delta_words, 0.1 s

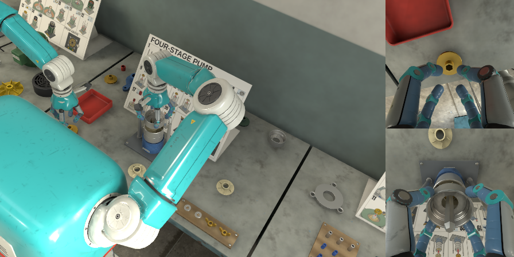R -17 844 809, -1 100 0, -20 0 98, 64, tips 0 -38 123, 39 0 123, 0 39 123, -38 0 123. L -312 933 847, 0 100 0, 100 0 -7, 33, tips 0 23 123, 23 0 123, 0 -23 123, -23 0 123. Base. Camera 1004, 9 74 67, 99 -13 0

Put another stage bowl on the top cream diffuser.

R down 15 near 1 close 15t500505499i492500499m500490498r510500498 L right 0 open 1t500501500i500500500m500500500r500500500 B500500500
